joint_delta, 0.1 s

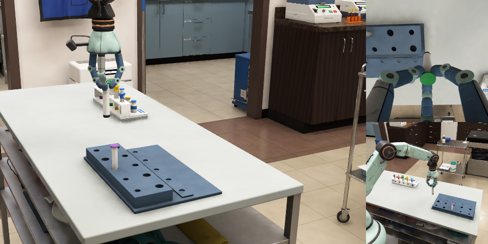R joints 35 33 79 4 62 -95, 472 -326 205, 1 -1 -100, 52 86 0, 13, tips 0 -13 146, 13 8 146, -13 8 146. Torso joints 302. Base. Camera 10 -1622 540, 46 84 -31, 88 -47 2

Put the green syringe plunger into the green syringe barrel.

R447480516497503554487t500507497i491494495m509494495 B500500500
